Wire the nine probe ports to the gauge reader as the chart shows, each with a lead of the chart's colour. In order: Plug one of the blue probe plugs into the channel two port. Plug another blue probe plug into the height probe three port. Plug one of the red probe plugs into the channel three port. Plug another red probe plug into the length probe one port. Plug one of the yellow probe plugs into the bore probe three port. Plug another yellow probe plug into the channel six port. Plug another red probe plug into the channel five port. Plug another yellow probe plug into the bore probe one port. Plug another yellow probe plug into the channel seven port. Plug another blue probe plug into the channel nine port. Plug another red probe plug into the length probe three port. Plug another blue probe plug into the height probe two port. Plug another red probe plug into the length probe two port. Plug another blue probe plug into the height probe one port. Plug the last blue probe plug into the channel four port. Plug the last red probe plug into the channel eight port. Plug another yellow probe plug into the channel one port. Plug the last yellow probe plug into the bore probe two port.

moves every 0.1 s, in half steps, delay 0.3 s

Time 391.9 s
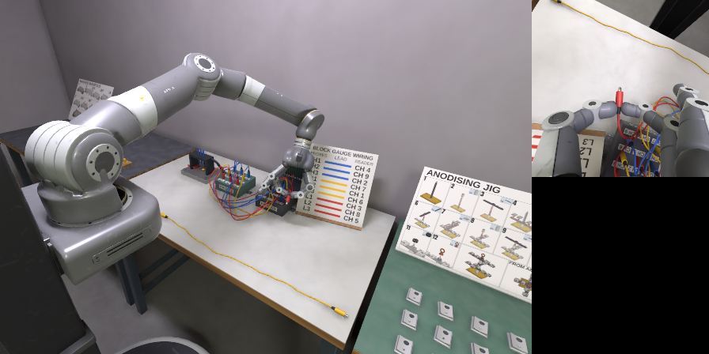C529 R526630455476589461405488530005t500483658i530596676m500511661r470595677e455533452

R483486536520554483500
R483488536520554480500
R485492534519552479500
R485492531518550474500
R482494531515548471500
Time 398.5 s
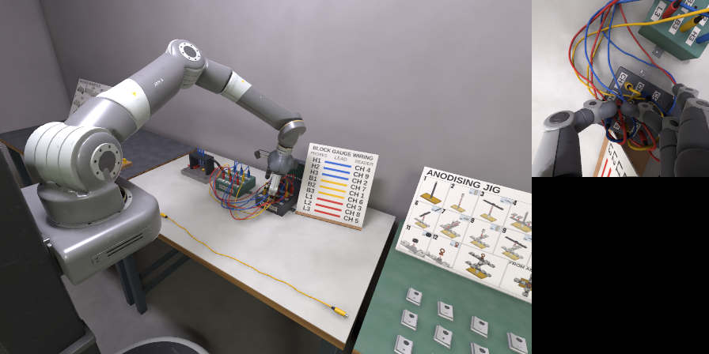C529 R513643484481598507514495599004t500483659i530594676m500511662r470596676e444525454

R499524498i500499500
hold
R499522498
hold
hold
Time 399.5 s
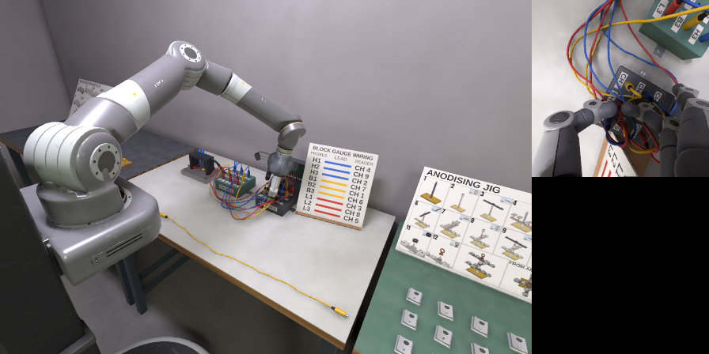C529 R513644484482598508514494599005t500483659i530594676m500511661r470597675e445527454

R497528497
hold
hold
R497518497
R497510497
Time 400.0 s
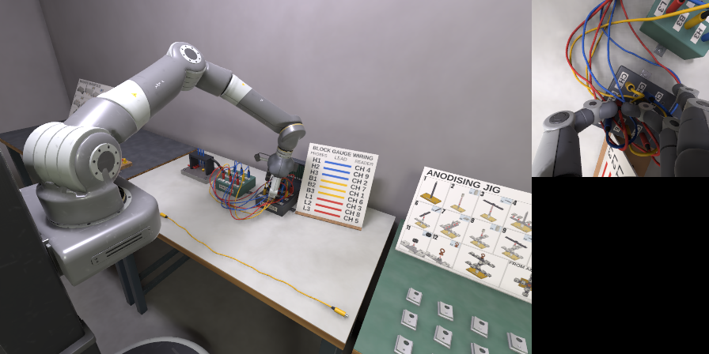C529 R513645484482598508514494599005t500483658i530594676m500512661r470597675e445527454

R496502495
R496496495
R497496497
hold
hold
Rt500519487i500503499m500471478r500500499
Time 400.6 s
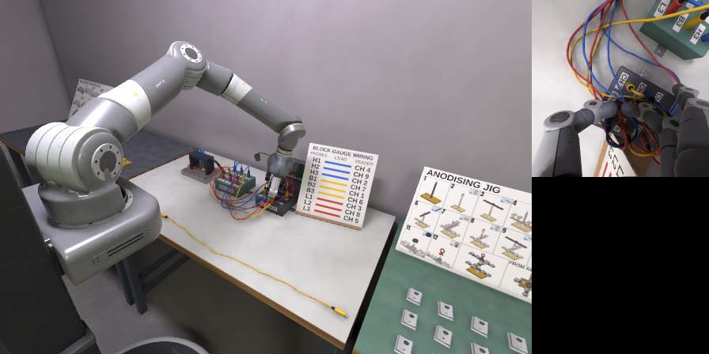C529 R513645484481598508514495599004t500484659i530594676m500511662r470597675e445526454

R497500497t500509492i500515492m500485488r500512494
Rt500498497i500521488m500503496r500519488
Rt500493499i500520487m500510498r500521486
Rt500492499i500516489m500512499r500518486
R502496499i500511491m500509501
R503476500t500497500m500503501r500505496
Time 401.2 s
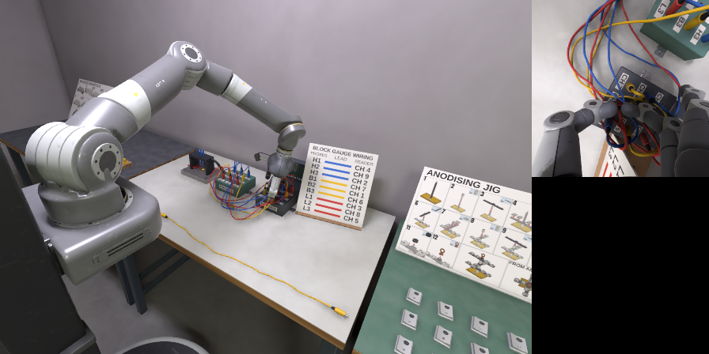C529 R513645483481598508514495599006t500483657i530611668m500512659r470611667e445526454

R502452499500498500500
R503430485500490503500t500500501e492462488
R510422465500480503500
R524438432500468506500
R533460403499458508500
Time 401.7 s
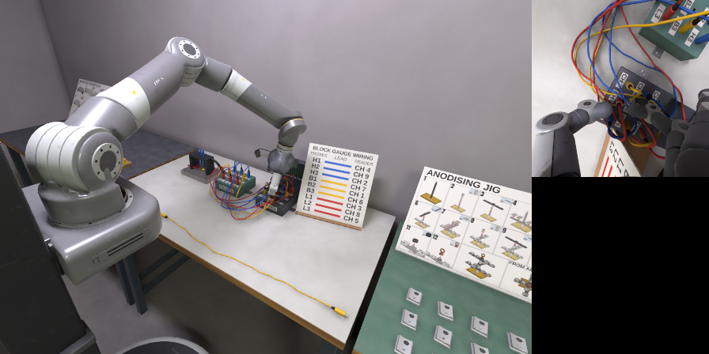C529 R513639483481598507514495599023t500476657i530624657m500522660r470625656e444523453

R538476391499454508500
R536484388498454507500
R533488388497452505500
R536492388497448505500
R536496388495446507500
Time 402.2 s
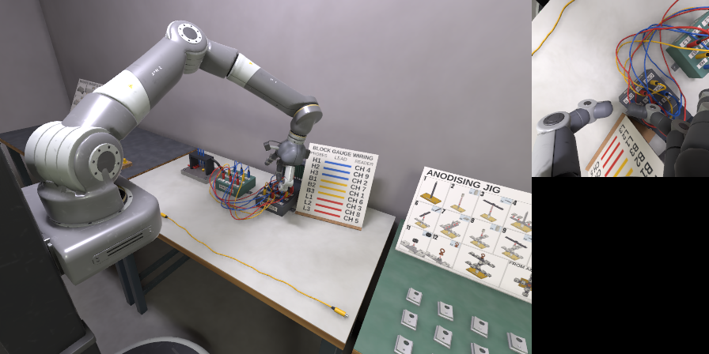C529 R520624460475597499477495597022t500476658i530625657m500522660r470625657e451514446

R534500389495444507500
R534502389495440504500
R534504389494438502500
R531508392494434502500
R531510395493432501500e499520511
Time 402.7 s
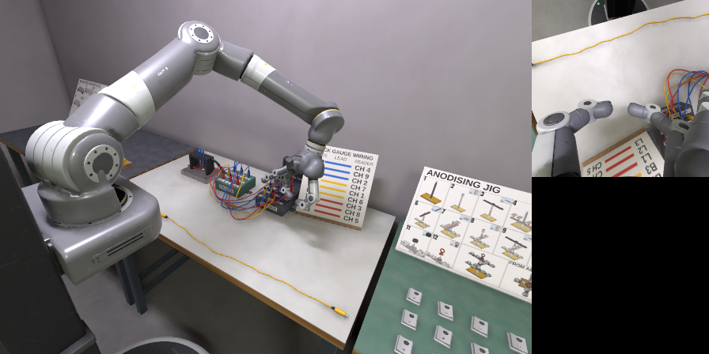C529 R530623428474595483432494573022t500476658i530625657m500522660r470625657e459515443

R530512400493430501500e497502503
R527514408494428500500e501476486
R524514414495430497500e498472486
R522516421495430497500e495478491
R521518432495432497500e498478489
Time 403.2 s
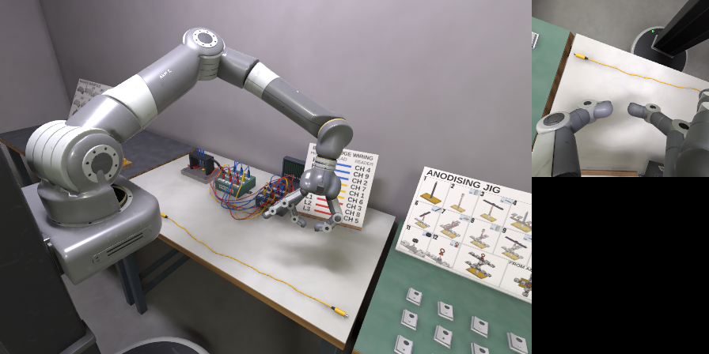C529 R538625399488593466402493518022t500476658i530625657m500522660r470625657e461515441

R517520440495436497500e504474480
R516522444496438495500
R514526451496440495500
R512528458499442496500
R508532469499446496500
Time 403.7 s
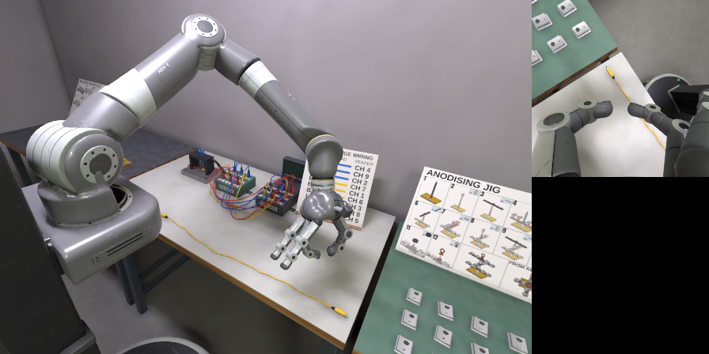C529 R544630378512592463411494455022t500476658i530625657m500522660r470625657e463507435

R505534478499454496500
R504536489500470497500
R502538496500488497500
R500528500
hold
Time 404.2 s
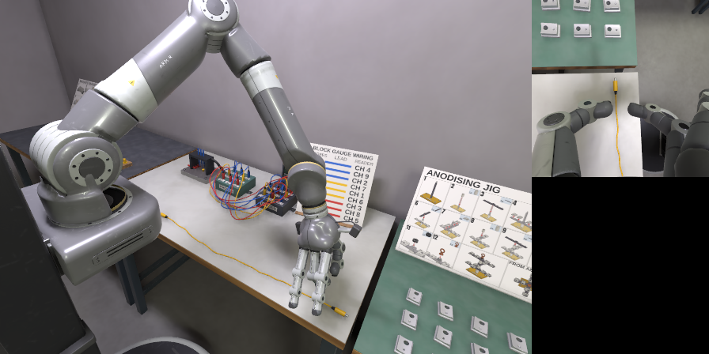C529 R547639369531591472443494418022t500476658i530625657m500522660r470625657e475497415

hold
hold
hold
hold
R500500500
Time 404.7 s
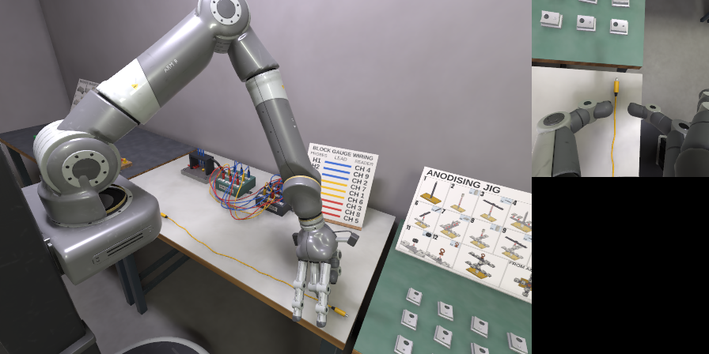C529 R547644369533590472445495417022t500476658i530625657m500522660r470625657e477498413

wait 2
R510520497491498492500
R518538493481498484500
R518548493476498478500
R515548493474498475500e497594579
R512548492474496475500
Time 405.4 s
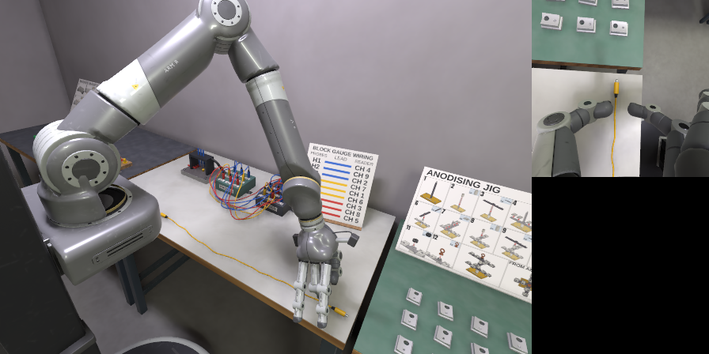C529 R549647368536588469445493417022t500476658i530625657m500522660r470625657e479504419

R510546494476496478500
R506542498485498486500
R500532500
R499518498497500497500
hold
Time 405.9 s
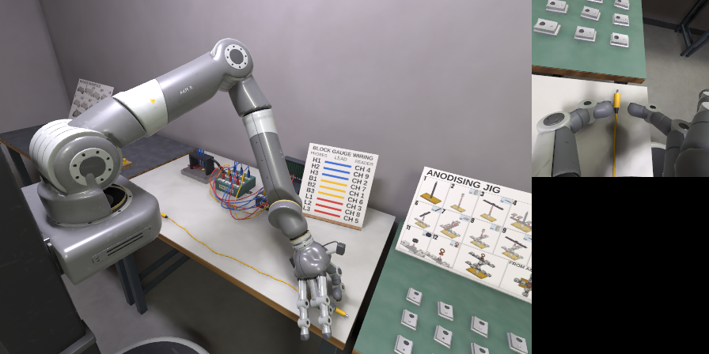C529 R553659366552571453445485418022t500476658i530625657m500522660r470625657e477529436

hold
hold
Rt500504500m500496500
Rt500505500m500495500
Rm500495500
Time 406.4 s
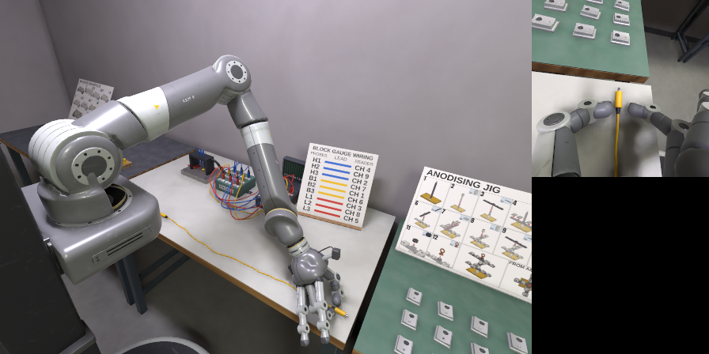C529 R553662366554569451445485418022t500476658i530625657m500522660r470625657e477532438

Rt500504500m500495500
Rm500495500
Rt500503500m500495500
Rt500503500m500495500
Rt500504500m500495500
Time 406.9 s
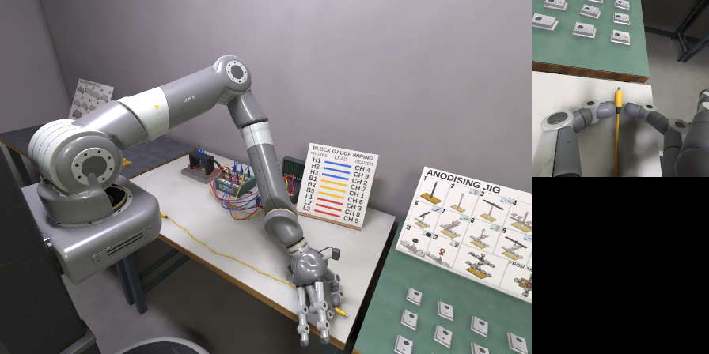C529 R553662366554569451445485418012t500481658i530625657m500516660r470625657e477532438

Rt500501499m500497498r500499501
Rt500506496i500495505m500489493r500495505
R502502499t500510493i500493506m500482488r500493506
Rt500509494i500493506m500485490r500493506
Rt500507495i500492506m500487492r500492506
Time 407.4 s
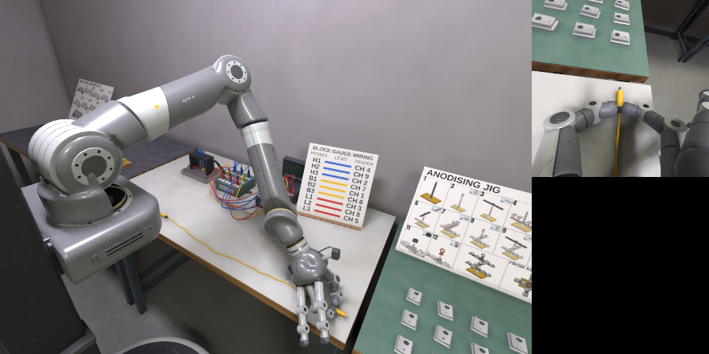C529 R553662366554569451445485418005t500483658i530625657m500512661r470624657e477532438

Rt500508495i500492506m500485491r500492506
R500498500t500509494i500492506m500484489r500492506
R495482504t500511493i500492505m500482488r500492505
R491466508501502502500t500508495i500492505m500487492r500492505
R489460515501508502500t500505497i500492505m500491495r500494504
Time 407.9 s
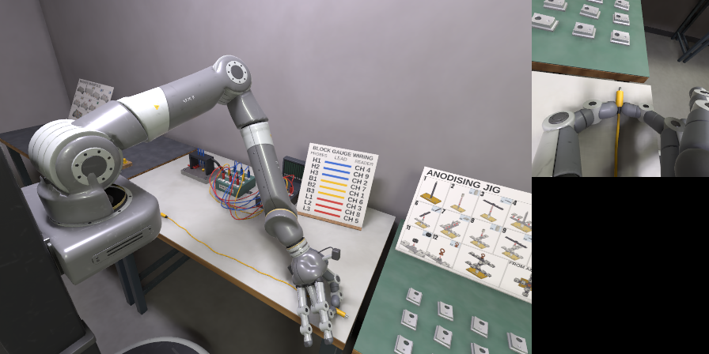C529 R553662366554569451445485418005t500483658i530614666m500512660r470614666e477532438

R487462519501512502500i500493504r500494504
R488464526503512503500t500506496m500490494r500496502
R489462530503514503500i500498501r500500499e384588583
R487462540503518503500t500507496i500498501m500488493r500501499e387596571
R485462547501522504500t500508495m500486492r500498501
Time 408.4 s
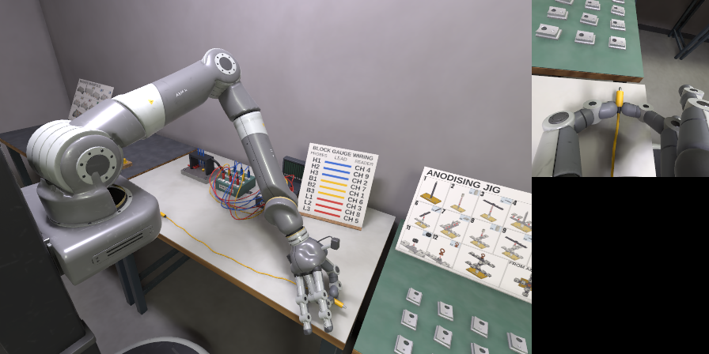C529 R550653369550570449440485421005t500483658i530601674m500511660r470603674e462532448

R486464549501522504500t500509494m500484490r500495502
R483464560504526505500t500511493i500499500m500482488r500496502
R477462580508532506500t500512492i500499500m500480487r500497501
R474460596509538508500i500499500r500497501
R476460602509542508500t500514492i500497501m500479487r500497501e506466495
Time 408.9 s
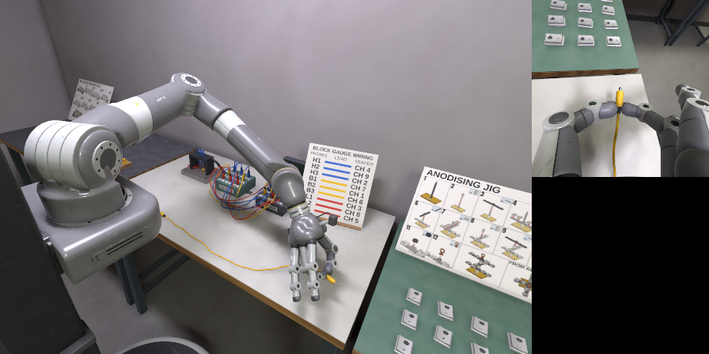C529 R546643382538574444427486433005t500483658i530599675m500511660r470598675e439549460

R478464603511542507500i500497501e521458490
R478468606514542507500
R477472609516542507500
R477476609518544506500
R479478608520544504500
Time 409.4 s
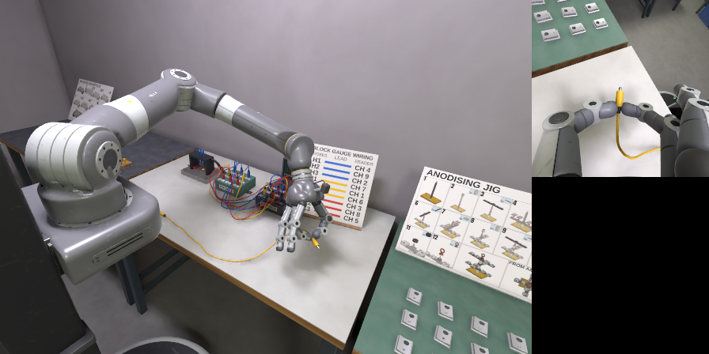C529 R539633406515580442410487459005t500483658i530596676m500511661r470595676e437543460

R479480608521544503500
R479482610524544503500
R479484610527544501500
R479486610529544497500
R477488609530546492500
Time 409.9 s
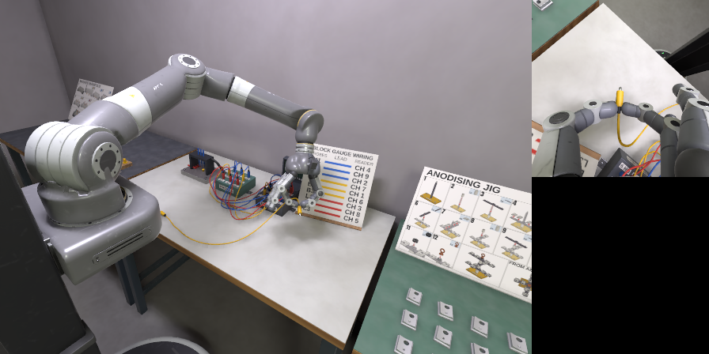C529 R531626440489589456401488500005t500483658i530595676m500511661r470595676e447531455

R477490609533546490500
R479492608536546487500
R478494603538544483500
R477496596537542479500
R479498589536542474500
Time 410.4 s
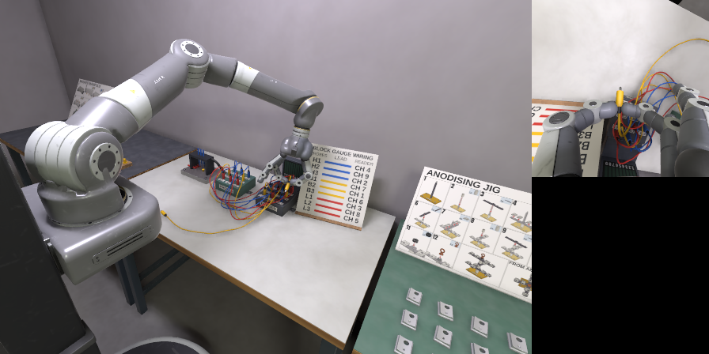C529 R525623468483597484407489534005t500483658i530595676m500511661r470595676e447524452

R482502581536540469500
R485506568535536467500e401496511
R486508554532532467500
R490510540528528465500
R494512526524522469500
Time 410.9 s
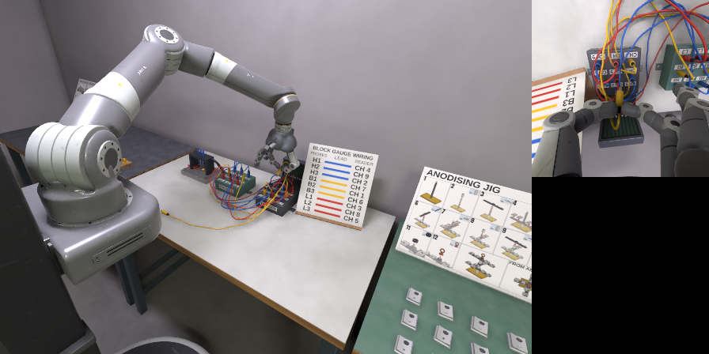C529 R520623494506598520425491565005t500483658i530595676m500511661r470595676e429517454

R498514513516516476500
R500520503510510484500
R500520500
R502512499t500512492i500499500m500480487r500499500
R502502499502500499500t500509494i500498501m500485491r500498501
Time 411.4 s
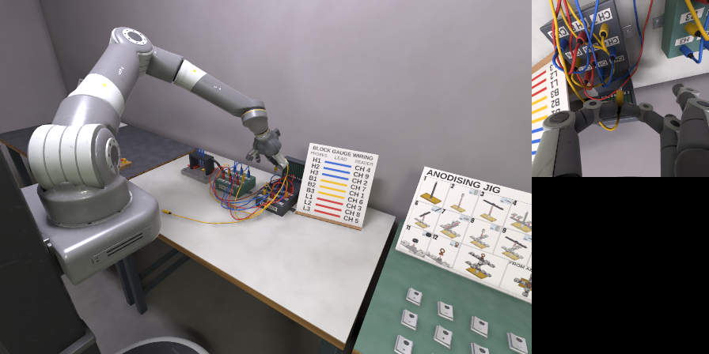C529 R518626505539584537440492580005t500483658i530595676m500511661r470595676e406521457

R502500499t500506496m500489494
hold
Ri500501500
Rr500501500
hold
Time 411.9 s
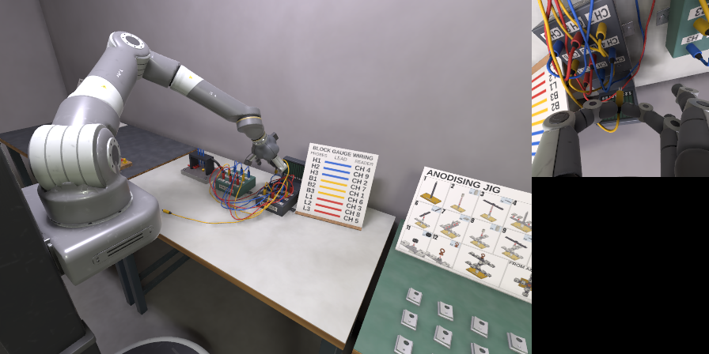C529 R518628505541583538441492580005t500483658i530593677m500511661r470593677e406522457

R500500500
R500504500497502497500
R498512504495502491500
R497520505494500487500e468538509
R497528505495500488500e471540509
R498534501496500493500e484538509
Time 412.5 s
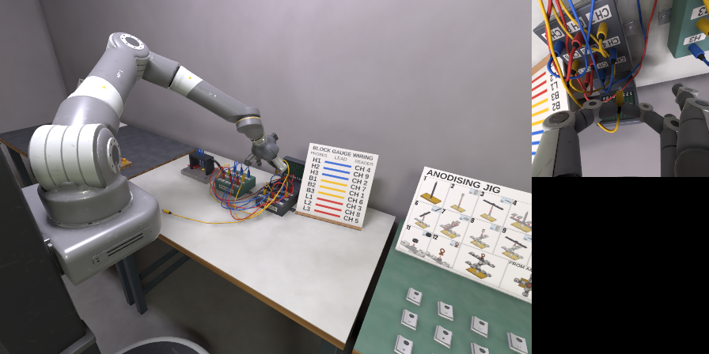C529 R518629505543582537441495581005t500483658i530594677m500511661r470594677e405523457

R500540500
R500540500
R499534498
R499526498t500508496m500487493r500500499
R499518498t500510495m500485491
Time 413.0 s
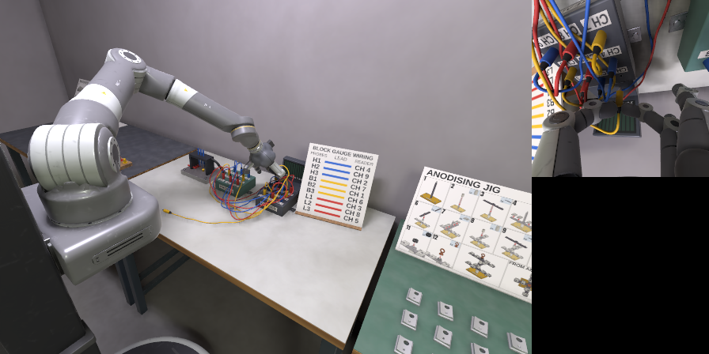C529 R518638506549581534441502581005t500483658i530594677m500511661r470594677e401533460

R497512500t500511494m500483490
R497510500t500512493m500481488r500501500
R497510497t500513492m500479486
Rt500514491m500478485
R497506497
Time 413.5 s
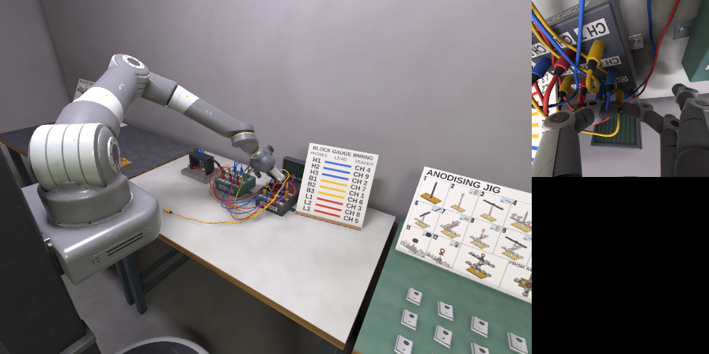C529 R518642506549580534441502581005t500484658i530594677m500512661r470594676e402536461

R497506497
hold
R499506496
hold
hold
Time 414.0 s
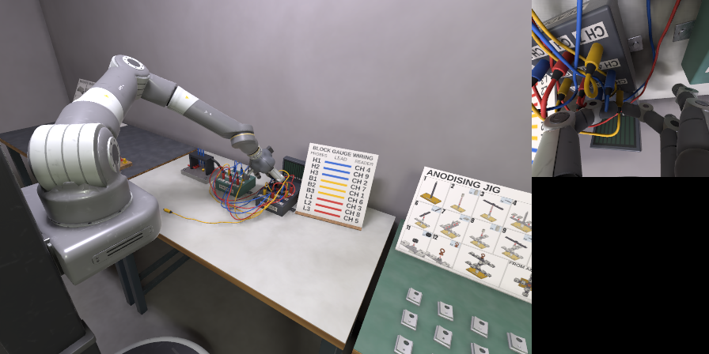C529 R517643506549580534441502581005t500484658i530594677m500512661r470595676e401537461

R497502497493502511500e523480499
R496500498485502523500
R499498498484500527500
R497498497482500526500
R497498497482502526500
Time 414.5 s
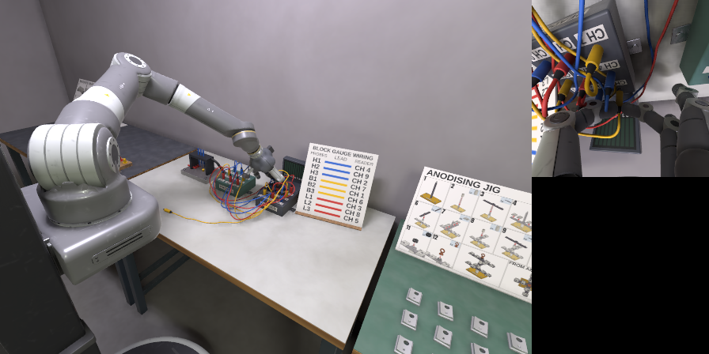C529 R517643506545584530441502581005t500484658i530594677m500512661r470595676e403535461

R500498497482502526500
R500498497482502526500
R502500499482502526500
R503500500482502526500
R503500500482502526500
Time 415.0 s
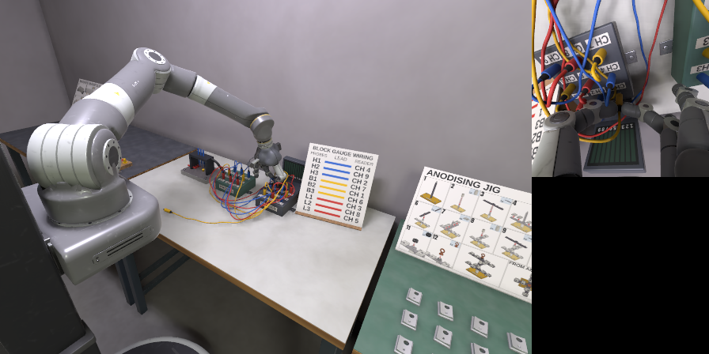C529 R516643505523596514441502581005t500484659i530594677m500512661r470595676e418532460

R501498502482500526500
R501498502482500526500
R501500502482502526500t500513492m500479487r500499500
R503500500484502524500t500511493i500499500m500482489
R502502499489500515500t500512493m500480488
